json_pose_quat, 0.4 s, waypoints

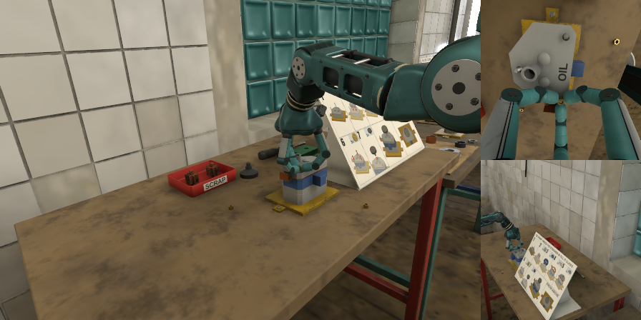R 538 -85 90, 0 -1 -100, -94 33 0, 11, tips 0 -13 136, 12 7 137, -12 7 136. Base. Camera 100 351 346, 79 -51 -34, -56 -82 -8
{"arm": {"position": [0.538, -0.085, 0.090], "rotation": [0.003, 0.579, -0.815, 0.002], "gripper": 0.011, "thumb": [0.000, -0.013, 0.136], "index": [0.012, 0.007, 0.137], "middle": [-0.012, 0.007, 0.136]}, "base": [0.000, 0.000, 0.000]}

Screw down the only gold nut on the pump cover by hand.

{"arm": {"rotation": [0.000, 0.584, -0.812, 0.000], "gripper": 0.000, "thumb": [0.000, -0.006, 0.132], "index": [0.003, 0.002, 0.131], "middle": [-0.003, 0.002, 0.130]}}
